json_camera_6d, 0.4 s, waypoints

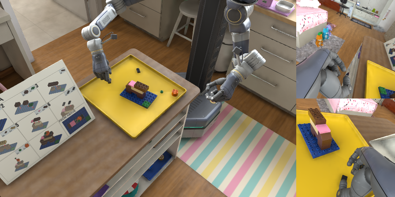R -190 -105 1230, 27 60 75, 10 76 -64, 22, tips 16 22 106, 17 73 107, 6 43 74, -10 41 65, -21 40 59. L 235 -21 1006, -83 28 49, 13 -75 65, 4, tips 17 -33 106, 18 -61 108, 7 -43 74, -10 -41 66, -22 -40 59. Base. Camera 916, 3 -64 -77
{"right": {"position": [-0.190, -0.105, 1.230], "rotation": [0.959, -0.247, -0.140, 0.101, 0.759, -0.643], "gripper": 0.022, "thumb": [0.016, 0.022, 0.106], "index": [0.017, 0.073, 0.107], "middle": [0.006, 0.043, 0.074], "ring": [-0.010, 0.041, 0.065], "little": [-0.021, 0.040, 0.059]}, "left": {"position": [0.235, -0.021, 1.006], "rotation": [-0.549, -0.598, -0.585, 0.132, -0.752, 0.645], "gripper": 0.004, "thumb": [0.017, -0.033, 0.106], "index": [0.018, -0.061, 0.108], "middle": [0.007, -0.043, 0.074], "ring": [-0.010, -0.041, 0.066], "little": [-0.022, -0.040, 0.059]}, "base": [0.000, 0.000, 0.000]}

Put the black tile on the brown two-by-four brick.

{"right": {"position": [-0.199, -0.102, 1.241], "rotation": [0.962, -0.258, -0.087, 0.145, 0.756, -0.639], "gripper": 0.026, "thumb": [0.016, 0.018, 0.107], "index": [0.016, 0.075, 0.108], "middle": [0.006, 0.043, 0.075], "ring": [-0.010, 0.041, 0.066], "little": [-0.021, 0.040, 0.059]}, "left": {"position": [0.235, -0.020, 1.006], "rotation": [-0.549, -0.598, -0.585, 0.132, -0.752, 0.645], "gripper": 0.004, "thumb": [0.017, -0.033, 0.106], "index": [0.019, -0.061, 0.107], "middle": [0.007, -0.043, 0.074], "ring": [-0.010, -0.040, 0.066], "little": [-0.021, -0.040, 0.059]}, "base": [0.000, 0.000, 0.000]}
